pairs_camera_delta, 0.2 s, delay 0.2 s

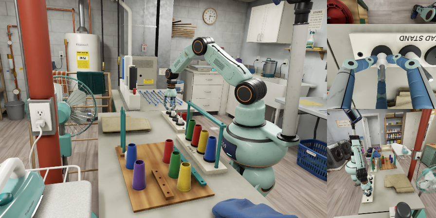R 48 -7 1596, -5 96 29, -24 27 -93, 20, tips 0 -17 146, 17 10 146, -15 9 146. Base. Camera 525, 5 -95 -29

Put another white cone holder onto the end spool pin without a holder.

position x=+0 y=+5 z=+2 rotation rx=+0.0 ry=+1.4 rz=+0.5 grip=+6 thumb thumb_x=+0 thumb_y=-3 thumb_z=+0 index index_x=+2 index_y=+2 index_z=+0 middle middle_x=-3 middle_y=+1 middle_z=+0
